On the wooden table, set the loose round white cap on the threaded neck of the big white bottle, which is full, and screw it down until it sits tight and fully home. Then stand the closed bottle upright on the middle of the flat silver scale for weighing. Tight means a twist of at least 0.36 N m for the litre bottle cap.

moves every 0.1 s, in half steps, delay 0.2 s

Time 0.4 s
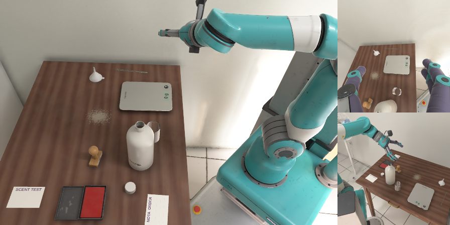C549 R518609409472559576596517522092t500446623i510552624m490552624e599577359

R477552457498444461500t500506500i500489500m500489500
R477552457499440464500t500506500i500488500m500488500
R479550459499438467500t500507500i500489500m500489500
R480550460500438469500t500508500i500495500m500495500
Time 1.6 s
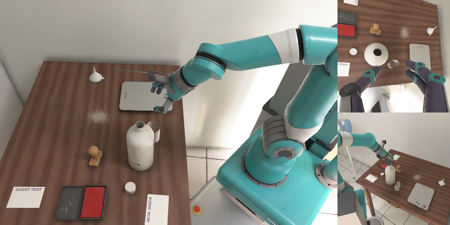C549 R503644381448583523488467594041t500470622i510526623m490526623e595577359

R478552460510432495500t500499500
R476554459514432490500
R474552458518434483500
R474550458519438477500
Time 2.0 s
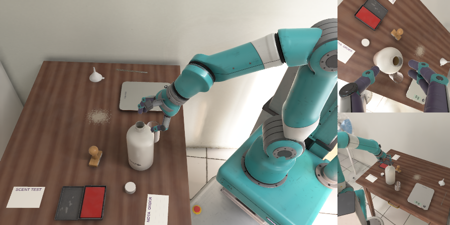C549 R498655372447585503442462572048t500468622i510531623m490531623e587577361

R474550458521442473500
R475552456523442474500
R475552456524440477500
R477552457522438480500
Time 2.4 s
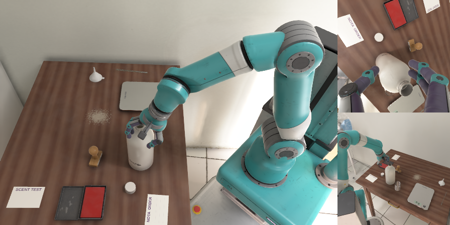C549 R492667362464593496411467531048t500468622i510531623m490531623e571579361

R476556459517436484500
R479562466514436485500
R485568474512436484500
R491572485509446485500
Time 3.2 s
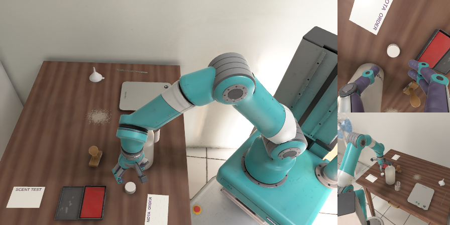C549 R485695350494600499416495446048t500468622i510531623m490531623e541596355

hold
hold
R500504500t500501500i500499500m500499500
R498522499t500503500i500498500m500498500
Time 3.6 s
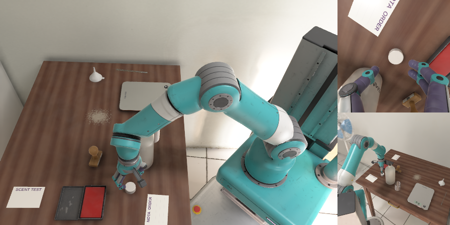C549 R486702350500600500419500442048t500468622i510531623m490531623e535602355

R499542497t500508499i500494500m500494500
R499546497t500503500i500498500m500498500
R500542500t500499500
R500532500i500502500m500502500
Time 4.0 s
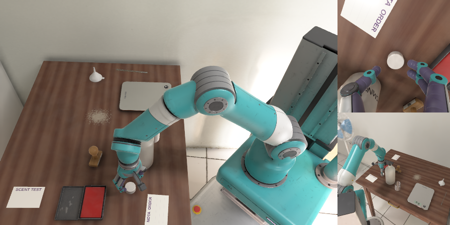C549 R485708350500600500418500442041t500473622i510528623m490528623e533605355

R500524500i500501500m500501500
hold
R500504500
R500500500
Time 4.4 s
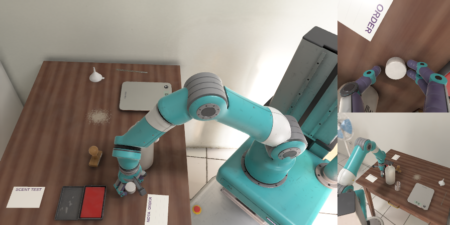C549 R485714350500600500418500442044t500471622i510529623m490529623e530609354

hold
Rt500504500i500496500m500496500
Rt500505500i500495500m500495500
hold
Rt500505500i500495500m500495500
Rt500505500i500495500m500495500
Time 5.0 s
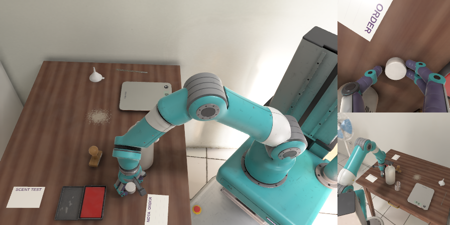C549 R485714350500600500418500442037t500474622i510526623m490526623e530609354

hold
Rt500499500i500495500m500498500
Rt500505499i500497499m500497499
Rt500516495i500489497m500489497
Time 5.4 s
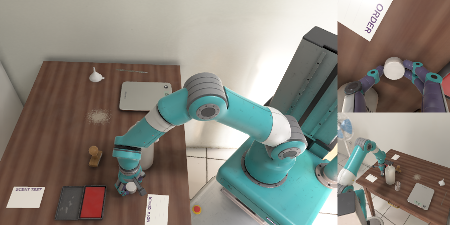C549 R485714350500600500418500442030t500477622i510522623m490522623e530609354

Rt500526489i500483494m500481494
R500498500500498500500t500527487i500480492m500479492
R500482500500492500500t500527487i500478492m500478492
R500462500500484500500t500526488
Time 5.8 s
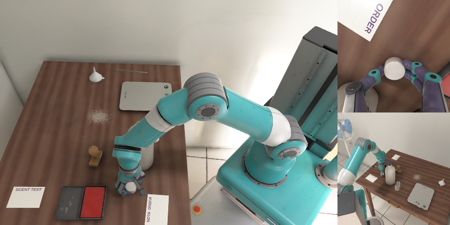C549 R485714350500600500419500442026t500480622i510520623m490521623e530609354

R500442500500476500500
R500428500500470500500
R501422506501468498500
R502420508501468498500
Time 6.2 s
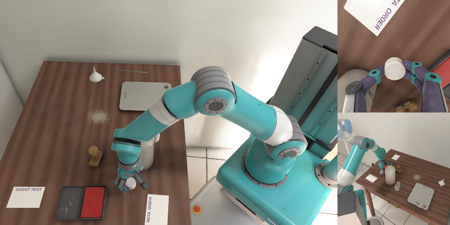C549 R485704350499600500428499431026t500480621i510520623m490521623e533605355

R502420513500466500500
R504422517500466500500
R505422519501468498500
R503422518501468498500
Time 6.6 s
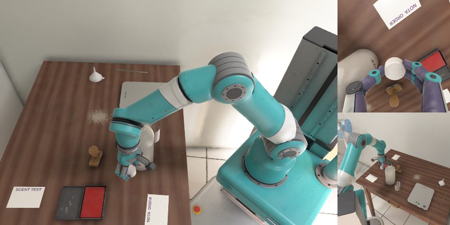C549 R486687352499600500448499415026t500480621i510520623m490521623e541596356

R504422517500466500500
R506422518500466500500
R503428521501468498500
R504438524501470498500
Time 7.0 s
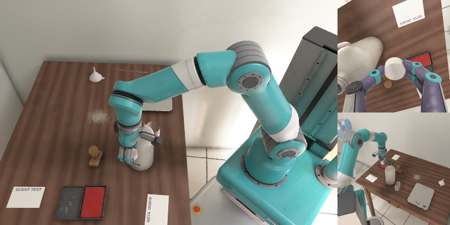C549 R487669356499600500471499404026t500480621i510520623m490521623e548590358

R507458530501474498500
R509478539500476500500
R509492539500480500500
R508500533501486498500
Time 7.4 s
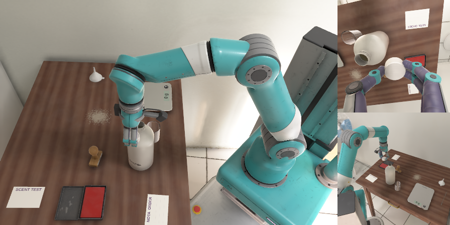C549 R488657362500600500492500400026t500480621i510520623m490521623e553587360

R505500519501492498500
hold
hold
hold
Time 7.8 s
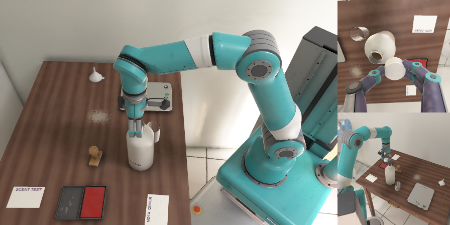C549 R490657368500600500502500400026t500480621i510520623m490521623e554587363

R503506518499500502500
R506510536497500501500
R507508542
R506510536497500501500
R505516526
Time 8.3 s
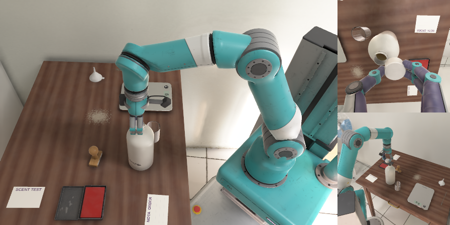C549 R490658372500600499502499400026t500480621i510520623m490521623e554587365

R502522515
R501524506
R502522501
R500516500
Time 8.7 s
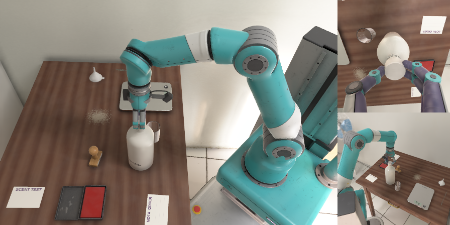C549 R491661378499600497502497400026t500480621i510520623m490521623e554587367

R500514500
hold
R500506500
hold
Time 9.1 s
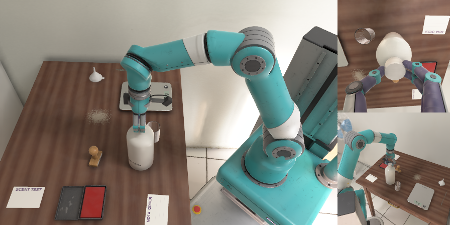C549 R491665378499600498502498400026t500480621i510520623m490521623e553588367

hold
R500506500500522500500
R500506500500546500500
R502506501500572500500
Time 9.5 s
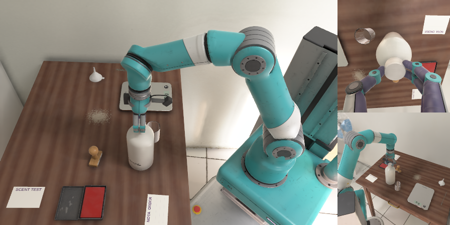C549 R491665378499600498502498400026t500480621i510520623m490521623e553588367

R502506501500592500500
R502506501500602500500
R502506501498604499500
R502506501498602499500t500525489i500477491m500477492
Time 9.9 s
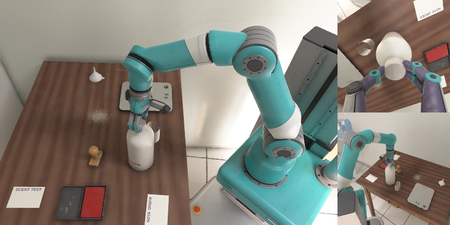C549 R492665378498600498453497412026t500481621i510520623m490521623e554587367

R502506501501602498500
R502506501501602498500
R502506501500602500500
R502506501500604500500
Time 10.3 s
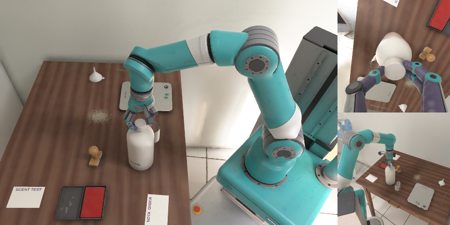C549 R492665378497600500405497470026t500481621i510520623m490521623e554587367

R501506498500604500500
R501506498500602500500
R502506501500602500500
R500506500500604500500
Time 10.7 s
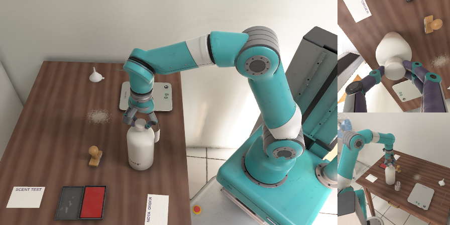C549 R492665378497600502411497545026t500480621i510520623m490521623e554587366

R501506498498604499500
R501506498498602499500
R500506500501602498500
R498508499501604498500
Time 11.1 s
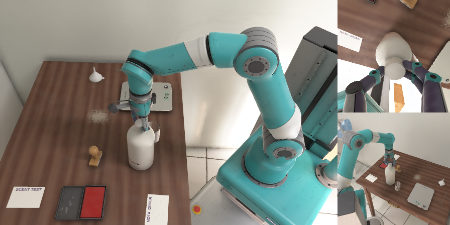C549 R492665377499600503468497595026t500480621i510520623m490521623e554587366

R498508499500604500500
R500506500500604500500
R501506498498604499500
R501506498498602499500
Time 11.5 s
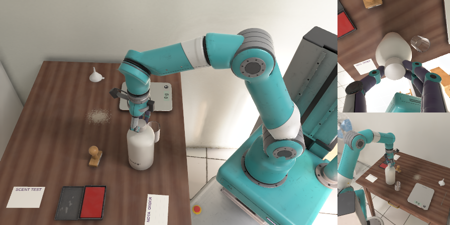C549 R491666377501600503543497590026t500480621i510520623m490521623e552588366

R500506500500602500500
R500506500501604498500
R500506500500600500500
R500506500500580500500
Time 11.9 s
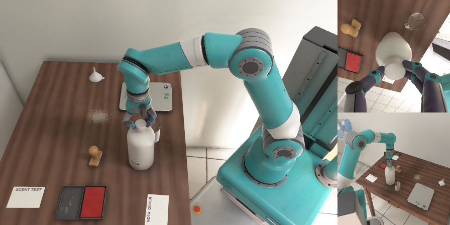C549 R491666378502600501590498544026t500480621i510520623m490520623e552588367

R501506498498558499500
R499506497498534499500
hold
hold
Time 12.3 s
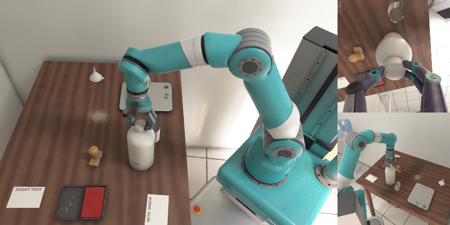C549 R491666378502600499597498476026t500480621i510520623m490520623e551588367

R501504498t500520492i500483494m500483494
R501502498500496500500t500507498i500494499m500494499
R499502497501478503500t500499500i500501500m500501500
R499502497501456503500t500498500i500502500m500502500
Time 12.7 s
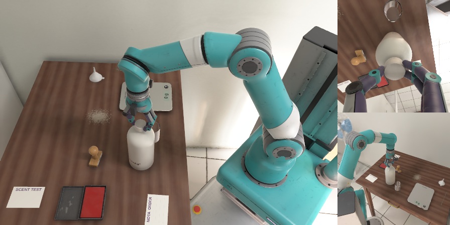C549 R491666378502600499596498471026t500480621i510520623m490520623e551588367

R499502497501430503500t500497500i500503500m500503500
R499500497499408502500t500497500i500504500m500504500
R501498498500400500500t500494500i500506500m500507500
R500498500500400500500i500506500m500505500
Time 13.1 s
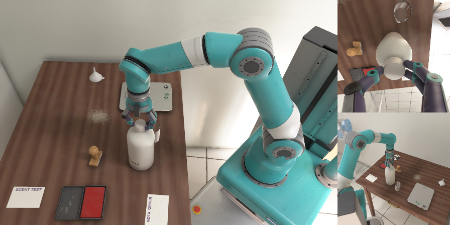C549 R491666378500600500600500503032t500477622i510523623m490523623e552588367

R501500498500398500500i500504500
R501500498500398500500i500501500
R503498499499398502500
R502498501499398502500
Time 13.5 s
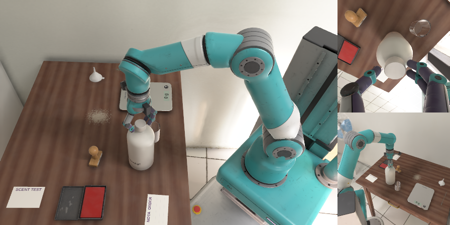C549 R491666377501600500570500571043t500471622i510529623m490528623e552588367

R502500501500400500500
R502500501500400500500
R502500501500398500500
R502498501500398500500
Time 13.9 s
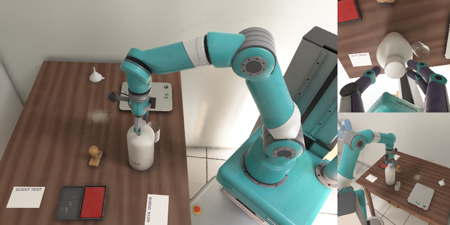C549 R492666377500600500500500600043t500471622i510529623m490528623e553588367

R502500501500398500500
R502500501500398500500
R502500501500398500500
R499500502500400500500
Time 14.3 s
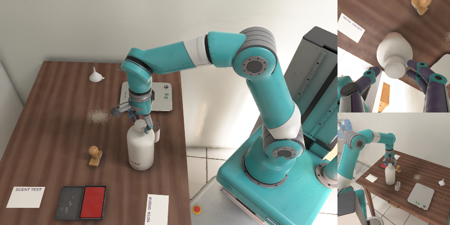C549 R492665377500600500430500571043t500471622i510529623m490528623e553587367

R499498502500400500500
R501498503500398500500
R501500503500398500500
R499500502500398500500
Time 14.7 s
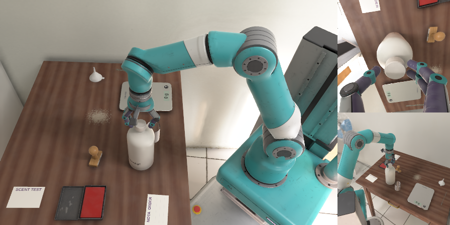C549 R492665378499600500400499503043t500471622i510529623m490528623e554587367

R499500502501398498500
R499500502501398498500
R499500502500398500500
R497498501500402500500
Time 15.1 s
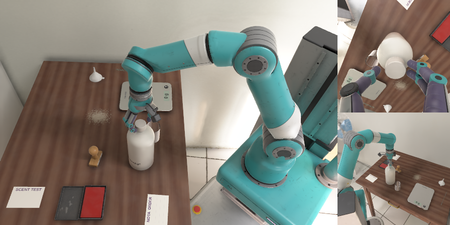C549 R492665378500600500427500432043t500471622i510529623m490528623e554587367

R497498501500420500500
R498500499500444500500
R500500500500470500500
hold
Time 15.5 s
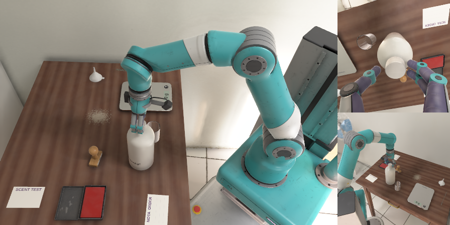C549 R492665379500600500489500401043t500471622i510529623m490528623e553587367

hold
Rt500504500i500496500m500496500
Ri500495500m500495500
Rt500504500
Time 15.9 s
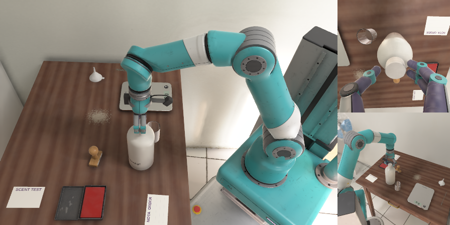C549 R492665379500600500503500400043t500471622i510529623m490528623e553587367

Rt500504500i500495500m500495500
Rt500504500i500495500m500495500
Rt500504500m500501500
Rt500504500i500501500m500501500
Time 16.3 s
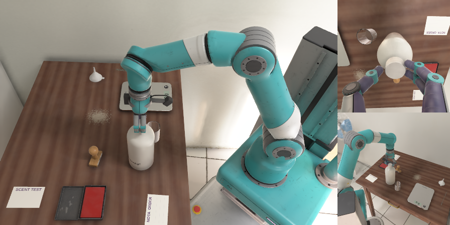C549 R492665378500600500502500400033t500476622i510524623m490524623e553587367

Rt500499500i500499500m500499500
Rt500509497i500491498m500490498
Rt500519492i500481494m500482495
Rt500526488i500477492m500477492
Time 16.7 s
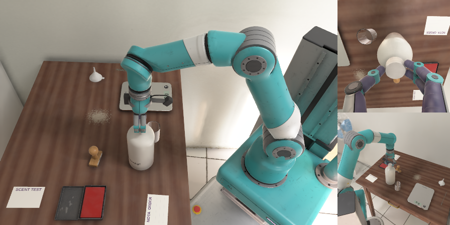C549 R492665379500600500502500400032t500478622i510524623m490524623e553587367

R500502500
R500504500500502500500t500526488m500478492
R500506500500520500500
R500508500500546500500
